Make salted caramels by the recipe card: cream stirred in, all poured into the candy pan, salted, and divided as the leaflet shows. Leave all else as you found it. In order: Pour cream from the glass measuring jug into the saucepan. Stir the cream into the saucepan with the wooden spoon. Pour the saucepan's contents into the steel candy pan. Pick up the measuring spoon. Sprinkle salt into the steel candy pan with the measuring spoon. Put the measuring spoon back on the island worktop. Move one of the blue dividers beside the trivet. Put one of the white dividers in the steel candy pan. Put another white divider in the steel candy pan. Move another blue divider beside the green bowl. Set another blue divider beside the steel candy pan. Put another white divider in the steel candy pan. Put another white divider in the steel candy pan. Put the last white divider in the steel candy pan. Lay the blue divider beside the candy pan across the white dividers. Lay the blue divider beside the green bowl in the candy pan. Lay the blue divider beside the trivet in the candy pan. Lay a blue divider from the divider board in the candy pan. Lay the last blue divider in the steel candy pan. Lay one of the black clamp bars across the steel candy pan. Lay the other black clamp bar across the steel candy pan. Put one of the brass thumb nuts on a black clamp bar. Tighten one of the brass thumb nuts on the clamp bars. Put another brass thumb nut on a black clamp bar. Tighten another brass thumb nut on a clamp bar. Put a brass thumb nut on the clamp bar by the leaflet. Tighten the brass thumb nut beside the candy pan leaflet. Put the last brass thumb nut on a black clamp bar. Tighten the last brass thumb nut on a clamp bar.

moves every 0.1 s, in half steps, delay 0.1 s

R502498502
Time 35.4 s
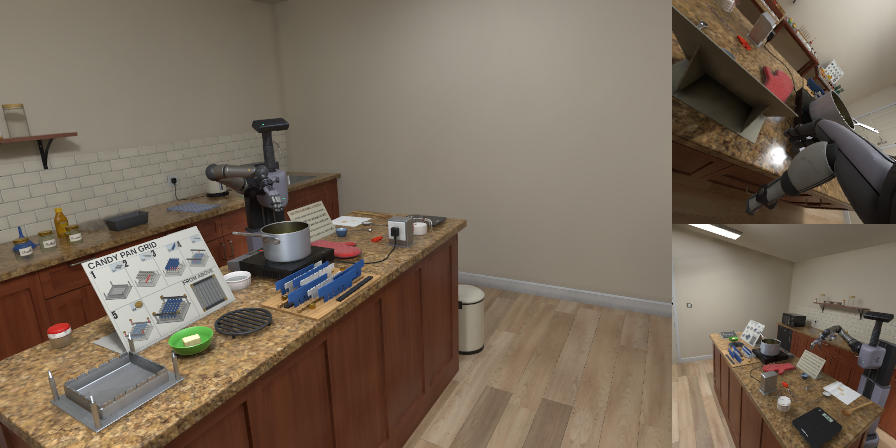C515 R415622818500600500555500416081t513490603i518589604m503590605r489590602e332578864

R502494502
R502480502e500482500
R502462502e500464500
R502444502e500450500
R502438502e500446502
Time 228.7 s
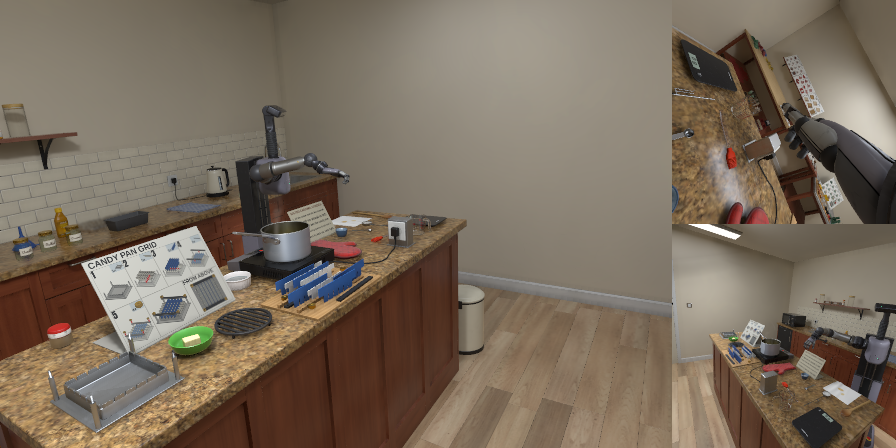C515 R499600808526593473592468479000t555580567i520568588m504570593r489566589e394580842

B503477489
B504468485
B506459481
B507452477
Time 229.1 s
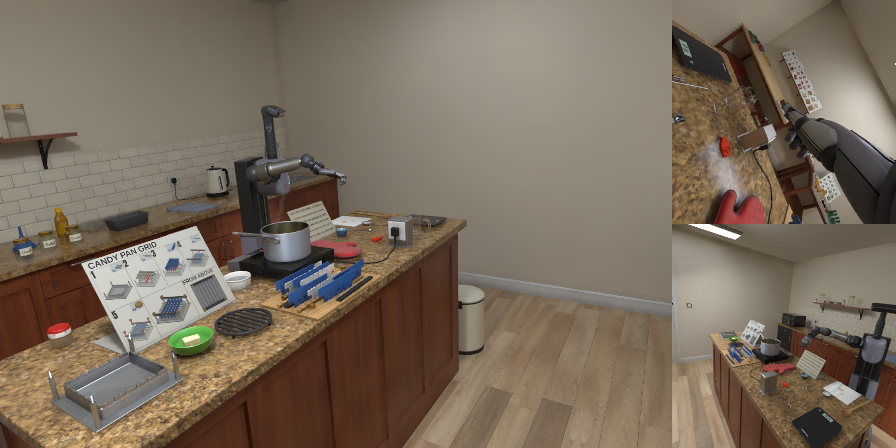C515 R493600796525592472592468477000t555580567i520568588m504570593r489566589e390580833

B507446474
B508440472
B508436470
B508433468
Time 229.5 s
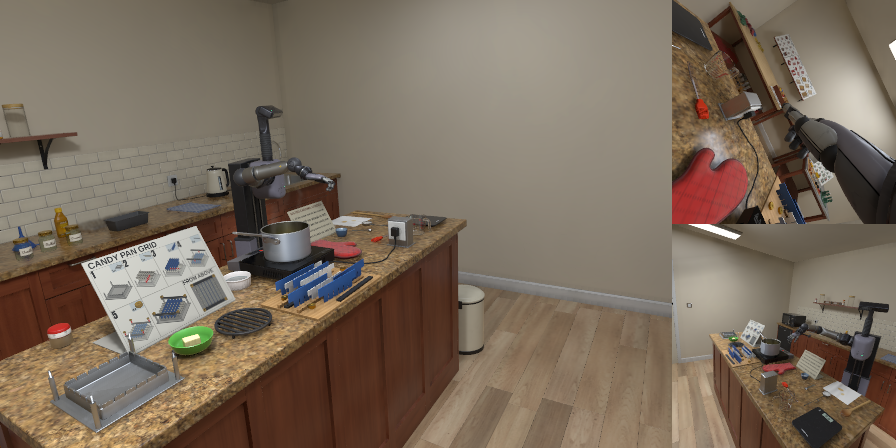C515 R477600765523593470590468470000t555580567i520568588m504570593r489566589e377580810

B508432467
B509432468
B509433468
B508435469
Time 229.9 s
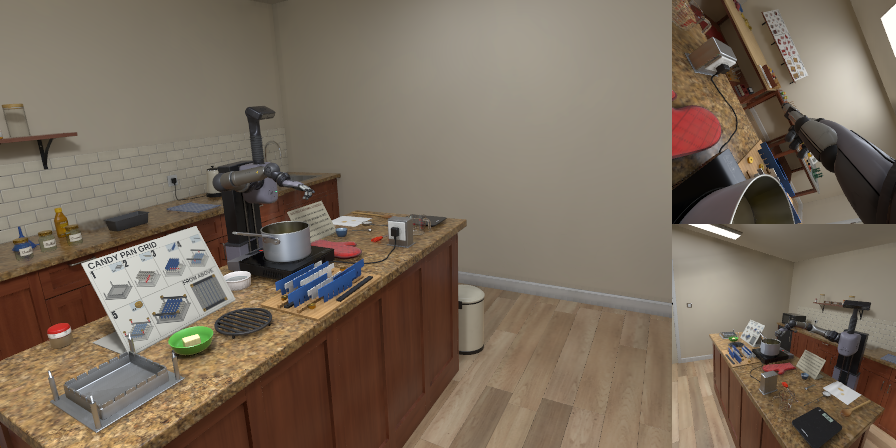C515 R454600728520593468586468461000t555580567i520568588m504570593r489566589e359580782

B508439471
B507445474
B506451477
B506458480
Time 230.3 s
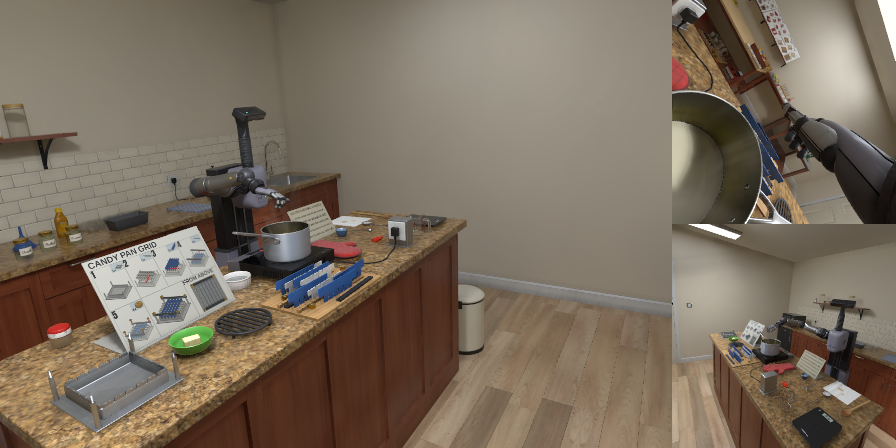C515 R429600696517593466582468454000t555580567i520568588m504570593r489566589e339580759

B505467484
B504476488
B502485493
B501493497
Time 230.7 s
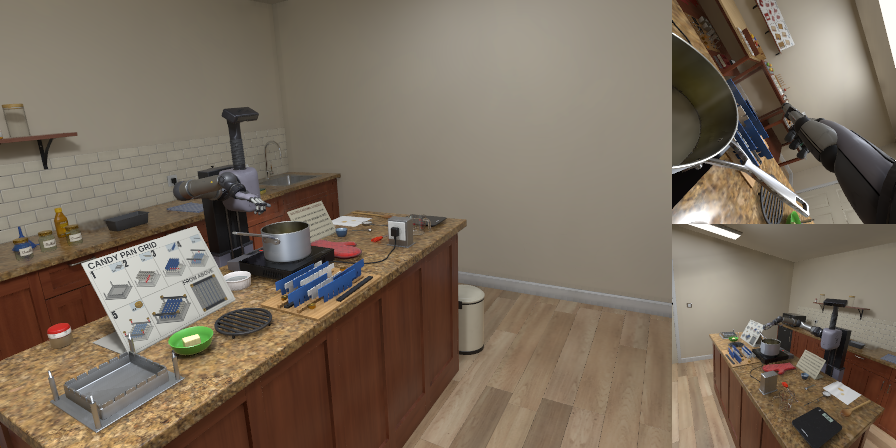C515 R414600679516593466580468450000t555580567i520568588m504570593r489566589e328580747

hold
hold
hold
hold
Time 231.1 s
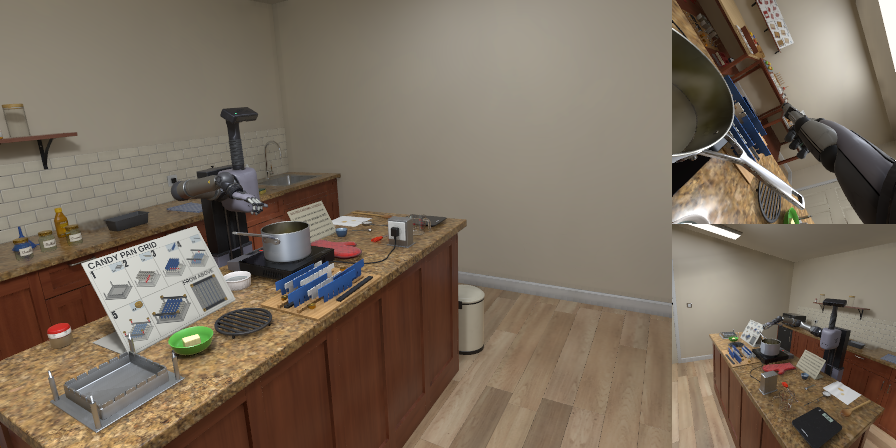C515 R413599678515592465580468449000t555580567i520568588m504570593r489566589e326580745

R512524483500488500500
R525550469500478500500
R531570459500480500500
R526578461500488500500
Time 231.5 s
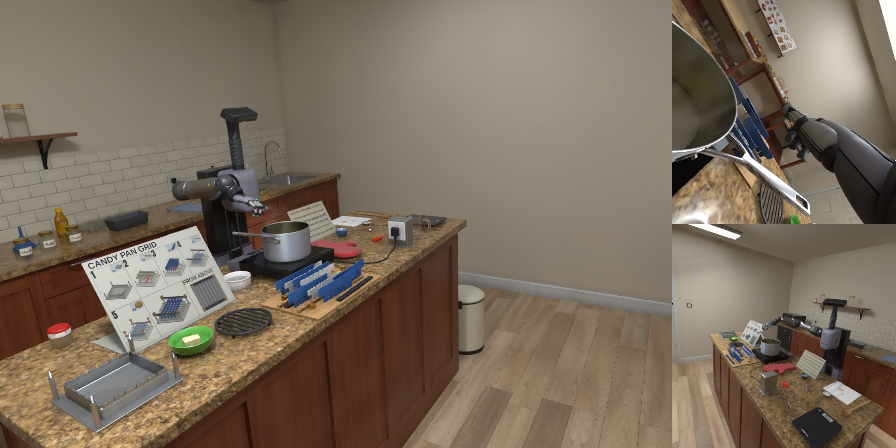C515 R415604675517593467583468454000t555580567i520568588m504570593r489566589e329579744

R517574470498494500500
R508566481
R503556488
R499548492
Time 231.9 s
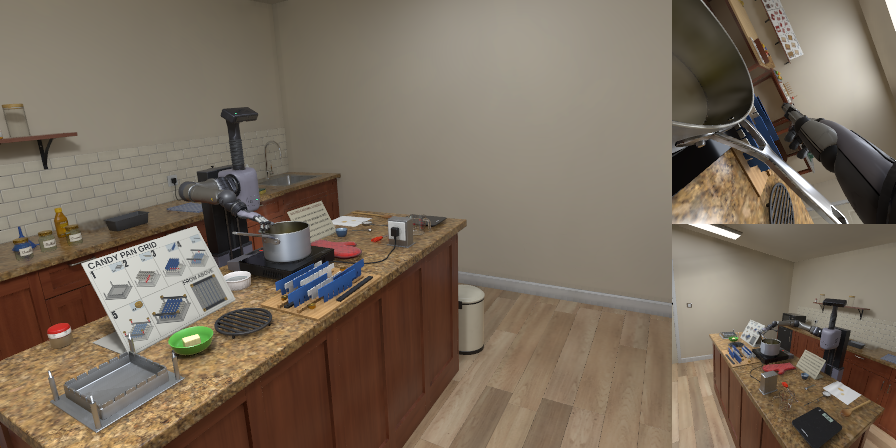C515 R418617669519593467586468459000t555580567i520568588m504570593r489566589e335581742

R494540495
R492532499
R488528503
R487524505
